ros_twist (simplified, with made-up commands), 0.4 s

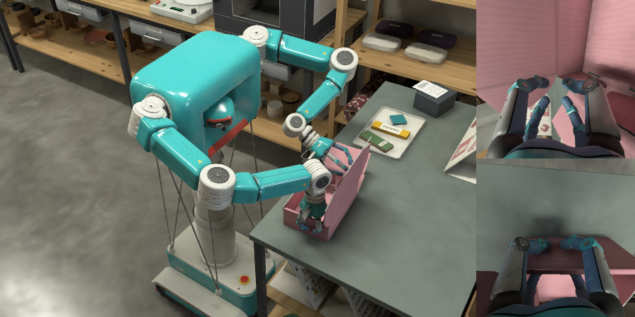R 512 -110 38, 0 0 -100, -76 65 0, 32, tips 0 -19 121, 19 0 120, 0 27 121, -26 0 121. L 498 112 106, 88 4 -47, -30 -72 -63, 32, tips 0 23 123, 22 0 123, 0 -22 123, -23 0 123. Base. Camera 1000 -1045 1206, -48 59 -65, 80 59 -6

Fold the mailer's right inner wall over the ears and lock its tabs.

right_twist: {linear: {x: 0.000, y: 0.000, z: 0.000}, angular: {x: 0.00, y: 0.00, z: 0.00}}
right_gripper: {position: 0.017}
right_thumb: {thumb_x: 0.000, thumb_y: 0.000, thumb_z: 0.000}
right_index: {index_x: 0.000, index_y: 0.000, index_z: 0.000}
right_middle: {middle_x: 0.000, middle_y: 0.000, middle_z: 0.000}
right_ring: {ring_x: 0.000, ring_y: 0.000, ring_z: 0.000}
left_twist: {linear: {x: -0.013, y: -0.018, z: 0.008}, angular: {x: 0.48, y: 0.17, z: -0.28}}
left_gripper: {position: 0.024}
left_thumb: {thumb_x: 0.000, thumb_y: -0.013, thumb_z: 0.000}
left_index: {index_x: -0.013, index_y: 0.000, index_z: 0.000}
left_middle: {middle_x: 0.000, middle_y: 0.013, middle_z: 0.000}
left_ring: {ring_x: 0.013, ring_y: 0.000, ring_z: 0.000}
cmd_vel: {linear: {x: 0.000, y: 0.000}, angular: {z: 0.000}}
